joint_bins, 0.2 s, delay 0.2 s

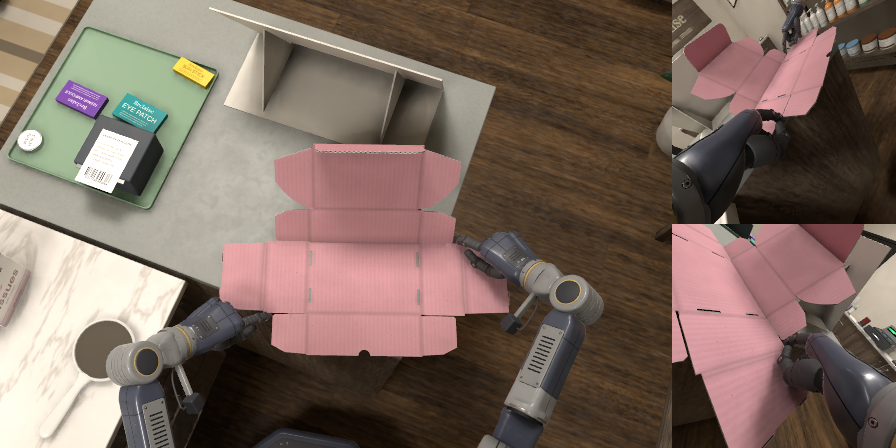R joints 35 37 -19 61 58 -76 -69, 595 -270 877, 16 18 -97, 66 72 24, 0, tips 33 78 94, 28 110 121, 6 40 64, -10 37 58, -22 37 54. L joints 42 -13 -19 117 40 -82 -63, 380 161 878, 16 -14 -98, -72 66 -21, 0, tips 32 -78 94, 29 -110 122, 5 -40 64, -10 -38 59, -22 -38 55. Torso joints 629. Base. Camera 191 -54 2096, 33 6 -94, 18 -98 0

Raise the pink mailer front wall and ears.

128 128 128 128 128 128 128 0 128 128 128 128 128 128 128 128 128 128 128 128 128 128 128 128 128 128 128 128 128 128 0 128 128 128 128 128 128 128 128 128 128 128 128 128 128 128 128 128 128 128
